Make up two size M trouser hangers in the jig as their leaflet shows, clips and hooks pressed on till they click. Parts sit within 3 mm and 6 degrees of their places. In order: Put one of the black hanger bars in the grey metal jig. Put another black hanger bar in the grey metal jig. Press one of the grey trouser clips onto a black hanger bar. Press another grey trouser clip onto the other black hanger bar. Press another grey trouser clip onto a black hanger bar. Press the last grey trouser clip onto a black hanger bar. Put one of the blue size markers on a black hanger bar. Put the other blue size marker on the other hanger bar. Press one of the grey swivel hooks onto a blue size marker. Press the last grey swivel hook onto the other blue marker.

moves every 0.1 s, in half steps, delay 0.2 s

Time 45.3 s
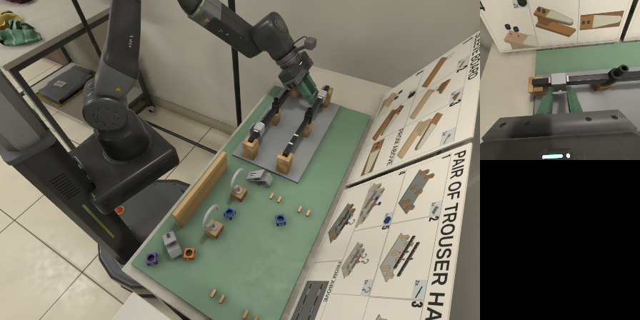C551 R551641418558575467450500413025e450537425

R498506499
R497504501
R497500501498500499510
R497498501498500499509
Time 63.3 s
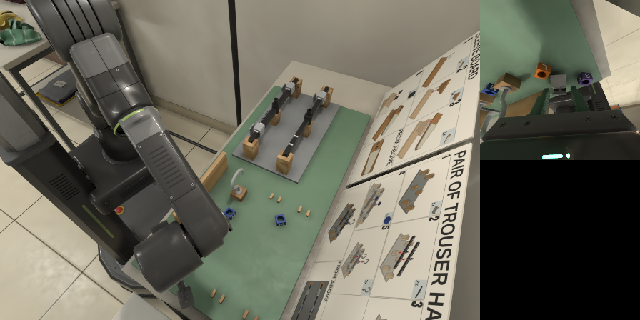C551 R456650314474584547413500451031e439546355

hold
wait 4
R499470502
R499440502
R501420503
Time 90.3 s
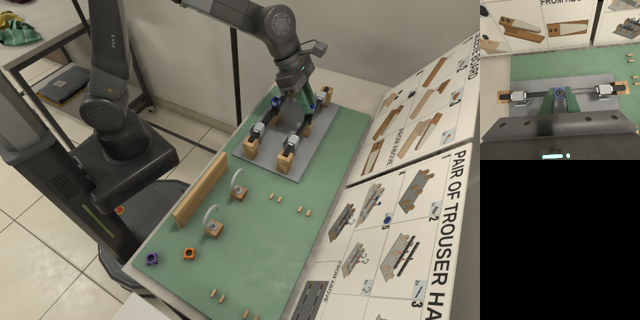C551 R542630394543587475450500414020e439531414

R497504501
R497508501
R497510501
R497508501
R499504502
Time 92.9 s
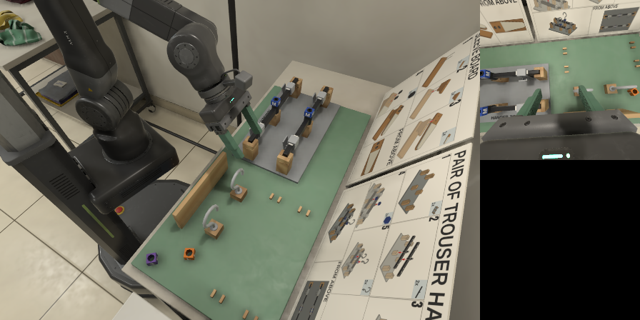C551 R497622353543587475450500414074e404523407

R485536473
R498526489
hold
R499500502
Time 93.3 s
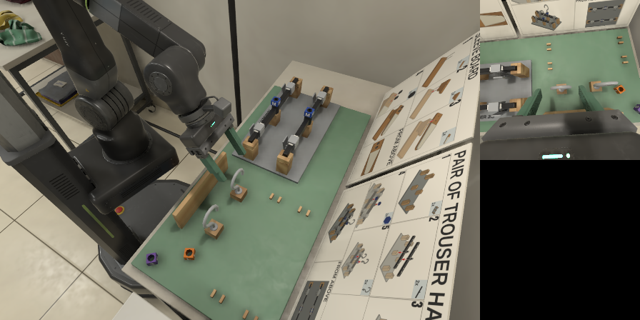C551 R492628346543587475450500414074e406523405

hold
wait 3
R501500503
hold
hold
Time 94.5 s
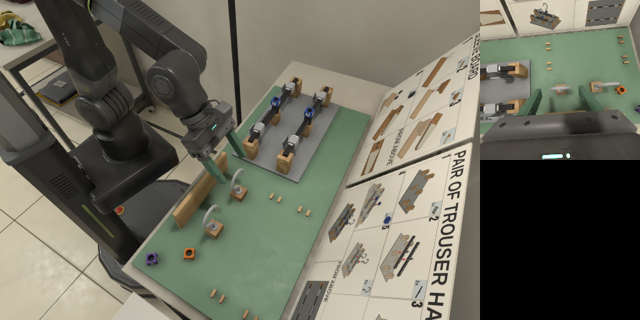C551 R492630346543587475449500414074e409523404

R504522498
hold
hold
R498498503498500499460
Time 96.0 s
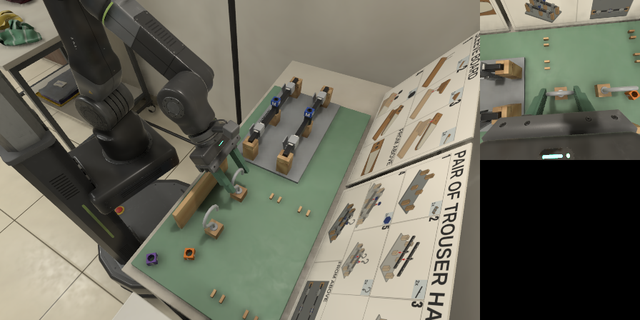C551 R494639344543587475450500413053e417524400

hold
R499480502
R499460502
R506444509
R519440522
R544448549
R568460574
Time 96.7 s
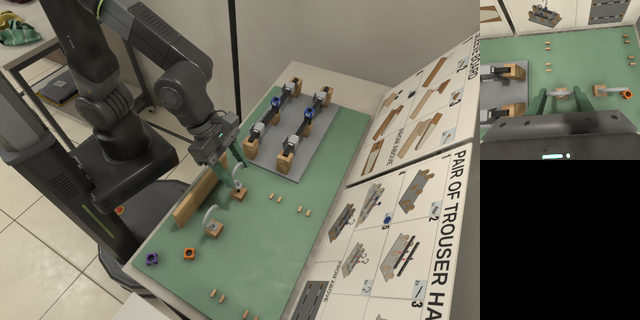C551 R496630345543587475450500413053e410523404

R581466588
R583468592501500498500
R583468592
R582466589
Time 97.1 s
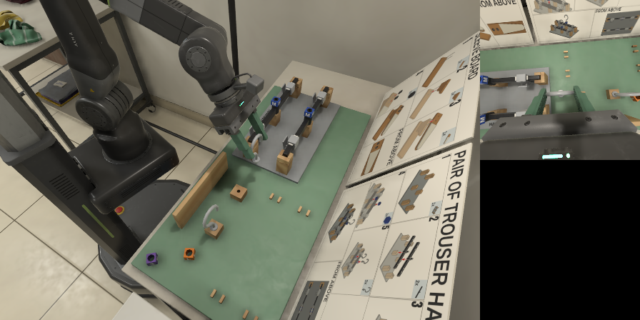C551 R508622358542587475450499413053e412523406

R582466589
R582468589
R577470586
R568476574
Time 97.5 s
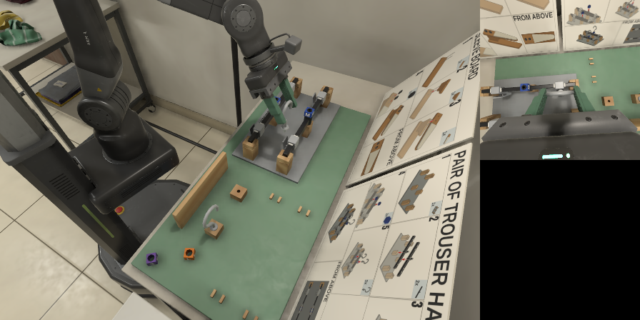C551 R526615377543587475450500414053e420525409

R546498553
R526520529
R511518512
hold
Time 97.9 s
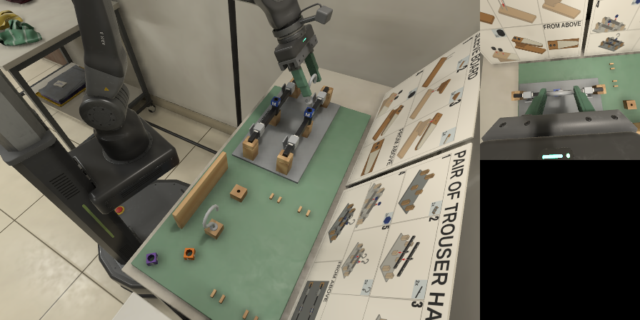C551 R541611393543587475450500414053e430527413

hold
hold
R497500501
hold
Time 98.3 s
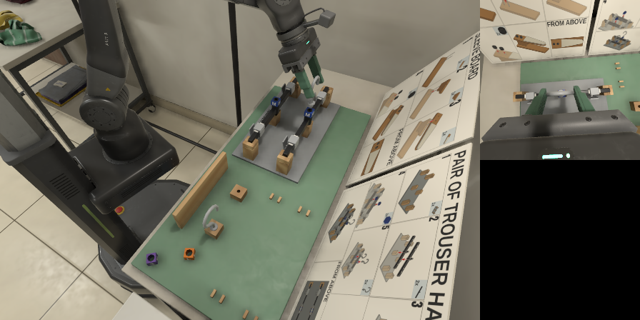C551 R543614395543587475450500413053e432528413

R497500501
R496504499
R497508498
R498508499
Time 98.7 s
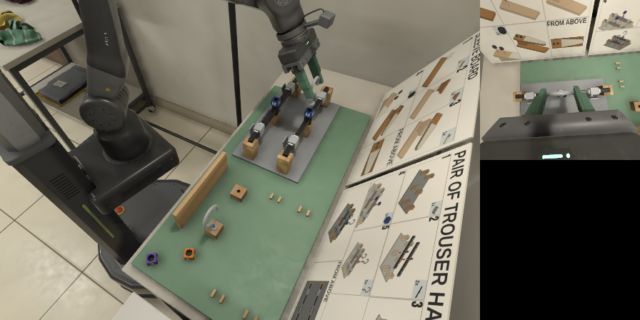C551 R543614395543587475450500413053e433528413

R497508501
R497510501
R497508501
hold
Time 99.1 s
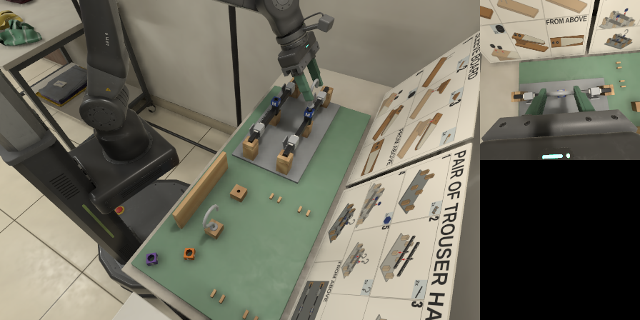C551 R542616394543587475450500413053e433528413

hold
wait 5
R496506499
R496514499
R498518499
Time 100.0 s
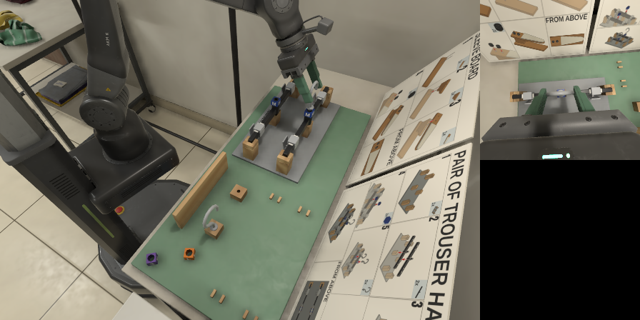C551 R542617394543587475450500413053e434529413

R500516500
R500522500
R501526498502500504500
R501526498
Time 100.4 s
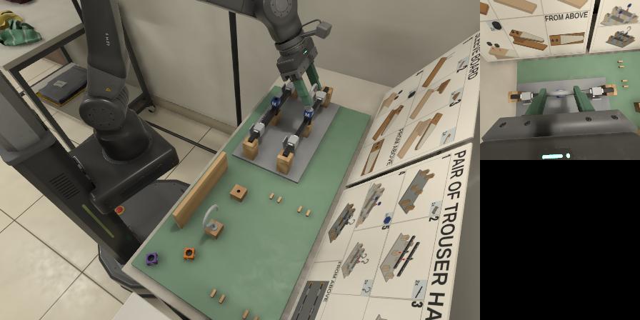C551 R542619394544586475450500413053e434529413

hold
R498516499
R497506501501500503500
R497498501
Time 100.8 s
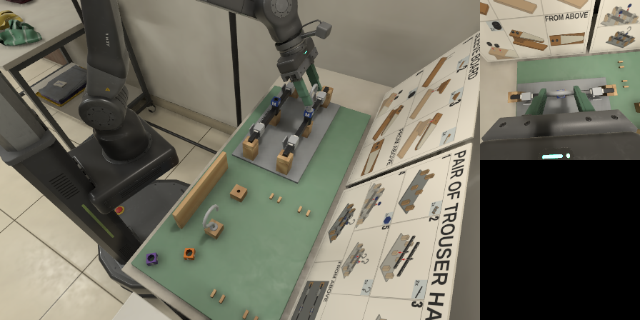C551 R542619394544586475450500413053e435529413

R497490501
R497488501500500500500
hold
hold
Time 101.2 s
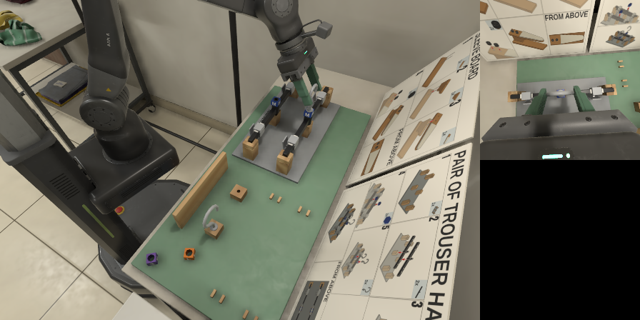C551 R542619394543587475450500413053e434529413

hold
R497502501
R497506501
hold
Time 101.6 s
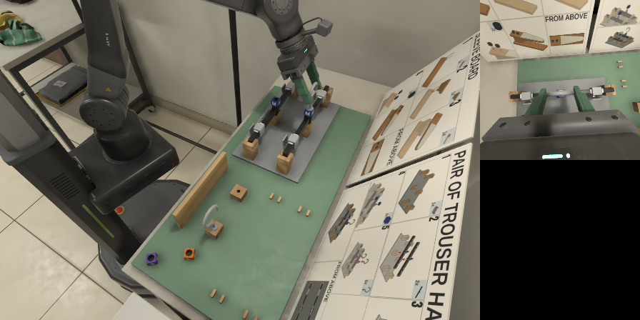C551 R542619394543587475450500413053e434529413

R497500501500500500515
hold
hold
hold
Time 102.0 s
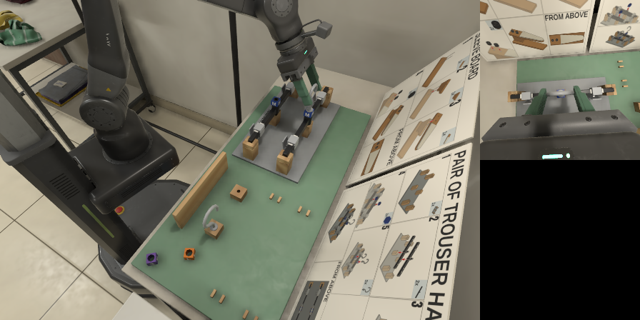C551 R542619394543587475450500413062e434529413

R499500502
hold
hold
R497498501
hold
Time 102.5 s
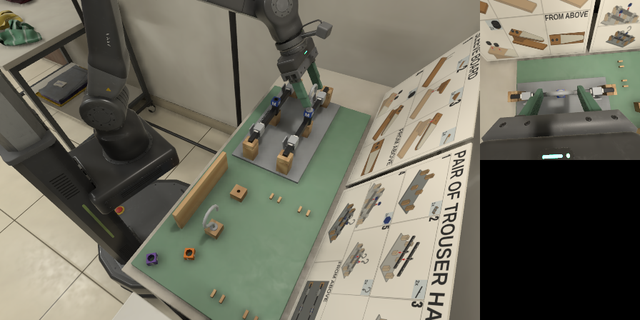C551 R542619394543587475450500413068e434529413

R497494501
R491472503
R483450503
R465446484
R449460461
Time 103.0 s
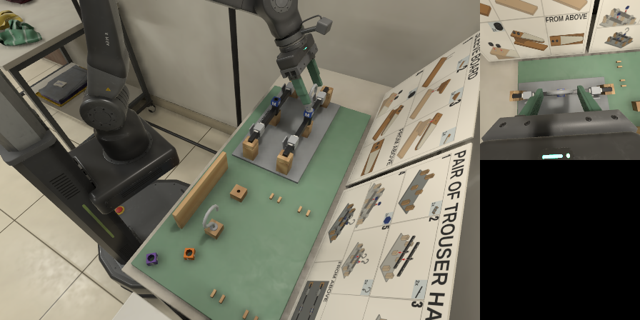C551 R541614395543587475450500413068e431528413

R432484436
R425504418500500500503
R422516412
R422518412
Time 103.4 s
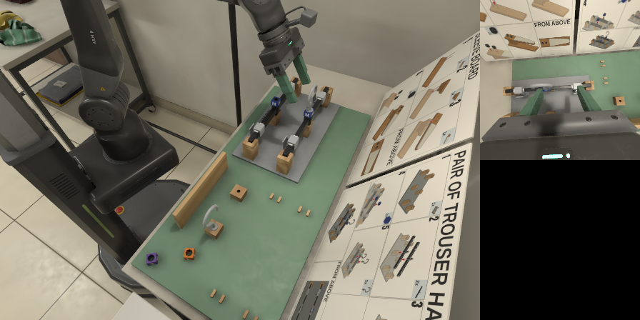C551 R528610382543587475450500413068e418524409

R424518413
R424516413500502500504
R422516412
R422516412
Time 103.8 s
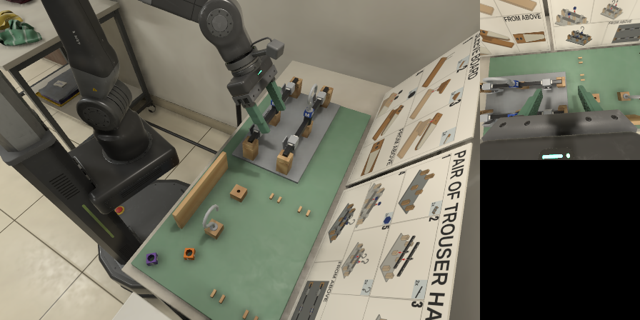C551 R511614363544587476450501413072e408523407

R424518413
R424518413
R424518413
R424518413499500502503
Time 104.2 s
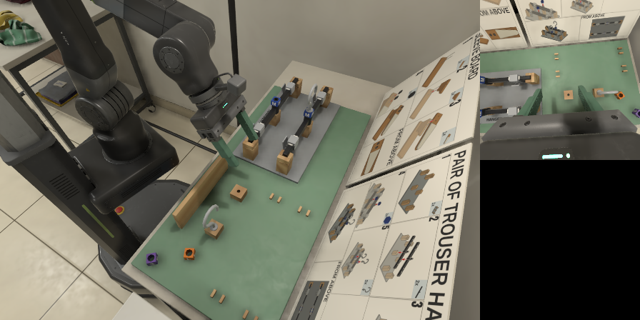C551 R494618344544587476450501413072e404523406

R429520416
R440524424
R465534448
R487540472
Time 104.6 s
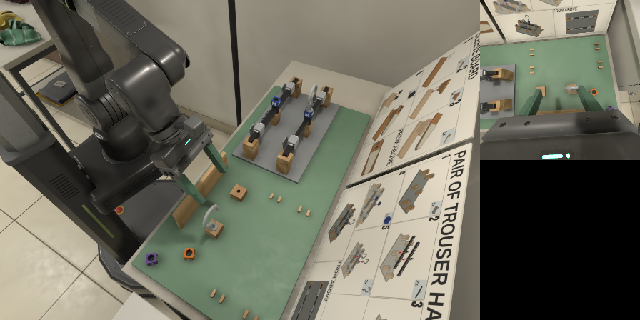C551 R479623326544587476450501413075e405523403

R498528492
hold
hold
hold
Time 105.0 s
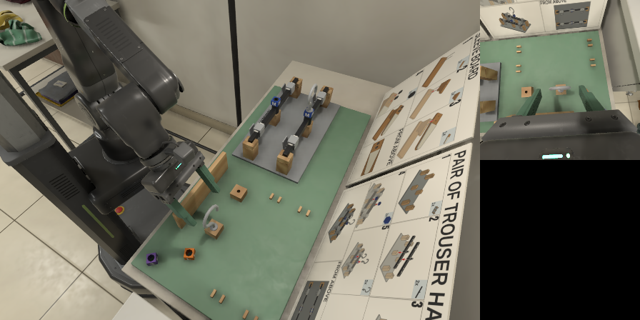C551 R478628322543587475450500413075e409524399

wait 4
R501498503
R502498504
hold
hold
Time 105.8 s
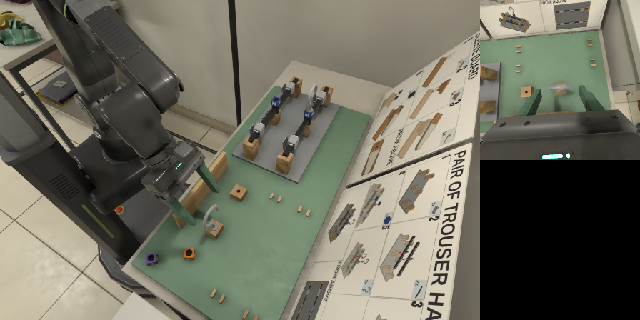C551 R478628322543587475450500413075e409524399

R499500502
R500504500
R504524498497500501500
R509544497
R511550495
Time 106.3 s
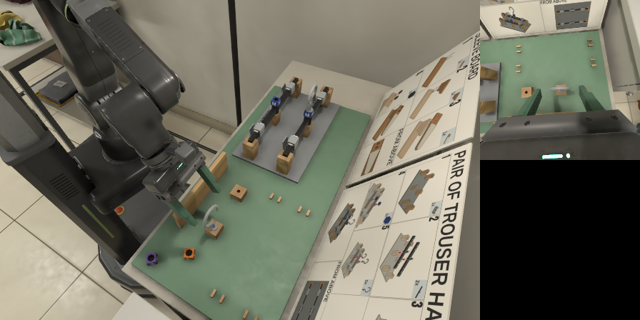C551 R478629322543587475450500413075e409524398

R508540496
R503522499
R501506503
hold
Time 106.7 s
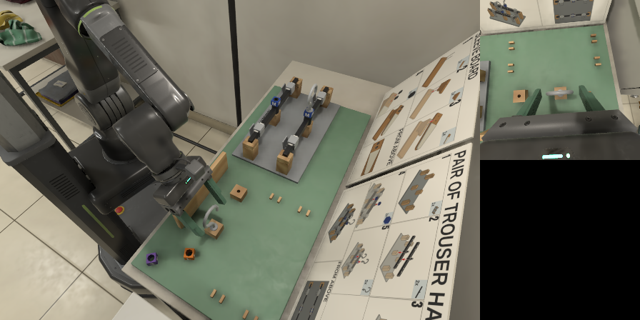C551 R480639320543587474450499413075e416525392

R500498500500500500460
R500498500500500500460
R499500502500500500460
hold
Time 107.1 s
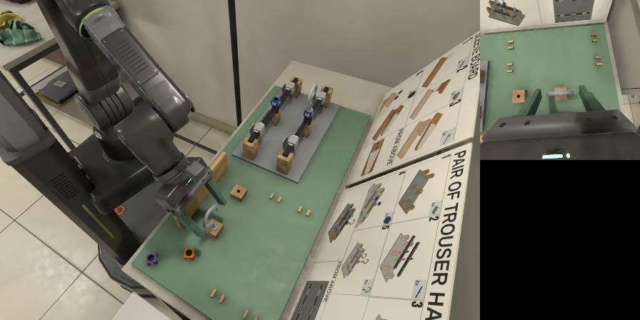C551 R480639320543587475450499413075e417525392

R501498503500500500460
R501498503500500500460
R499498502500500500490
R499500502500500500490
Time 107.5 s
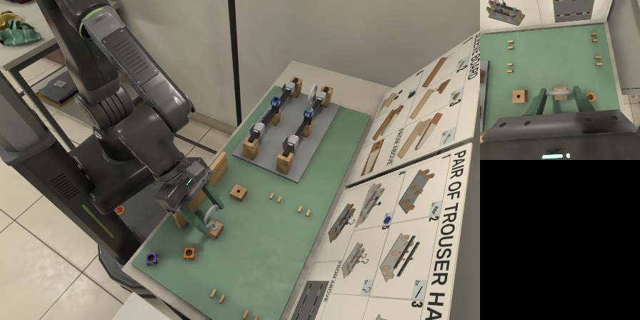C551 R480639320543587475450499413053e417525392

R499498502500500500490
hold
hold
hold
hold
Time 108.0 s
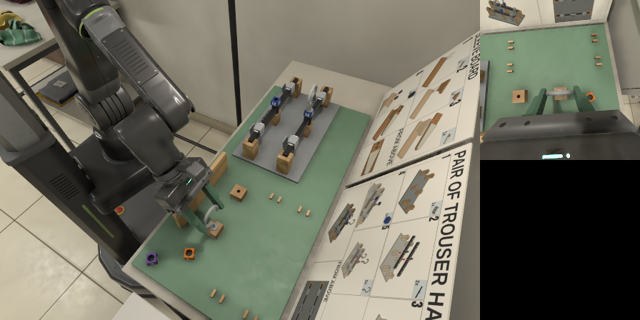C551 R480639320543587475450499413053e416525392

hold
R499482502
R499462504
R504444512
R511440527
R527452561
R541468593
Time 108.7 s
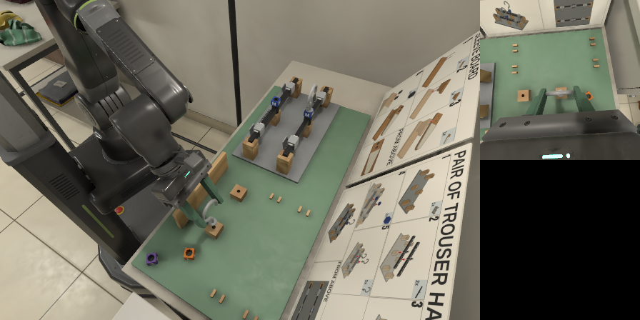C551 R481632321543587475450499413053e413524396

R549474610
R550476613
R551476614
R551476614
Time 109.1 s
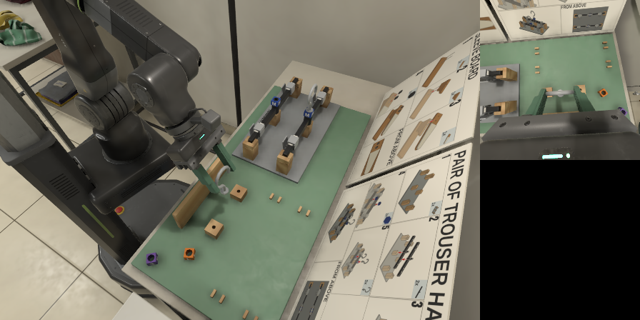C551 R490623341542587474450499414053e404523406

R550476613
R550476613
R551476614
R551478614
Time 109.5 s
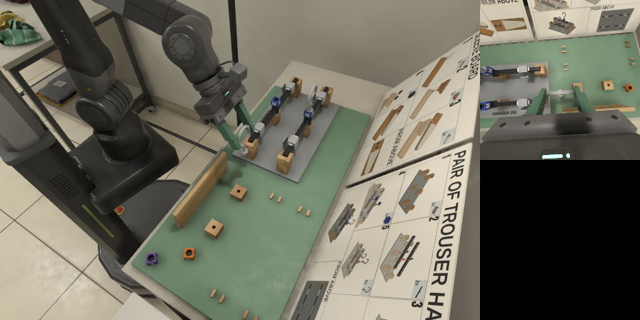C551 R501618365542587474450499414053e401523409

R551476611
R551476611
R548480604
R543486594503500499500
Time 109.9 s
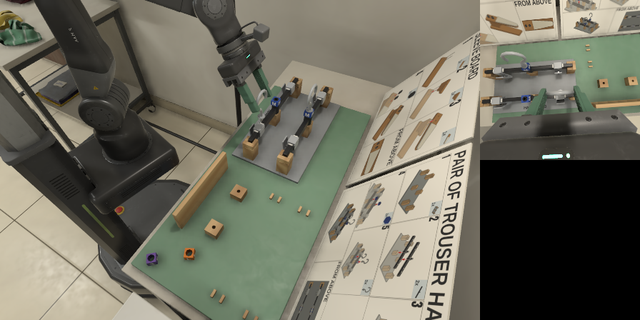C551 R512612389543587474450499414053e405523410

R530506566
R516524537
R506522516
hold
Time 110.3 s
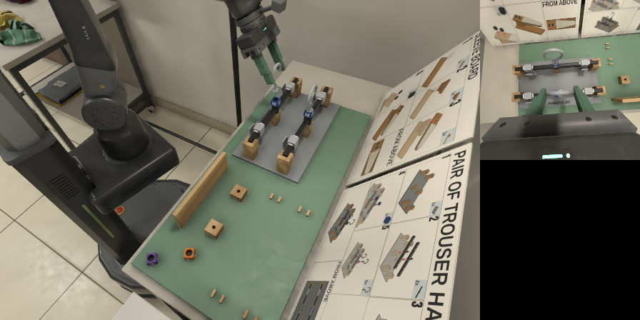C551 R520611405543587475449500414053e411523412

hold
hold
R498500499
hold
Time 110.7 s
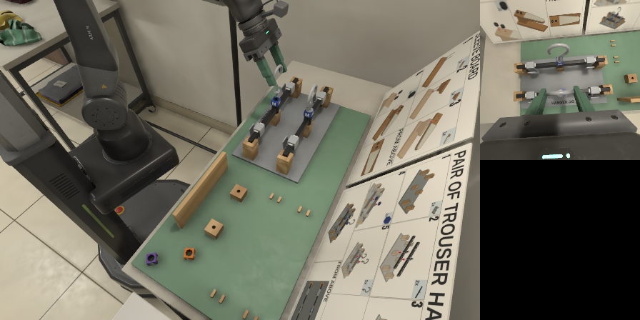C551 R521614407543587475450500414053e413524413

R498500496
hold
hold
R497500501
hold
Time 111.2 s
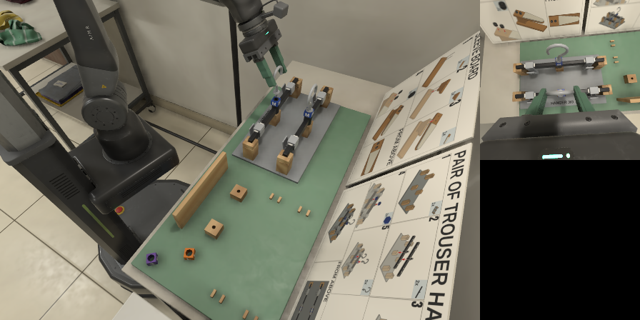C551 R521614407543587475450500414053e413524413

hold
R499502497
R499506497
R499510497
R498510499
R497510501
